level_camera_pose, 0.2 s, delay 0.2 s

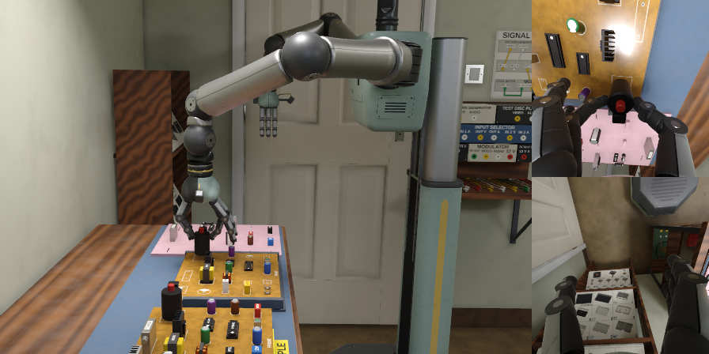R 12 214 1994, 0 100 0, 0 0 -100, 126, tips 0 -75 145, 23 74 147, 0 74 147, -23 74 147. L -150 388 1245, 1 100 3, -100 1 -1, 32, tips 0 26 145, 23 -77 145, 0 -24 146, -23 -77 145. Base. Camera 1237, 0 19 98, 100 -1 0
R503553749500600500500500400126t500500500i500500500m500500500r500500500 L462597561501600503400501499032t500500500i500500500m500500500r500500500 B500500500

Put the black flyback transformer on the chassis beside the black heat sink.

R503554749500600500500500400126 L462598561501600503400501499017t500487496i500499500m500521493r500499500
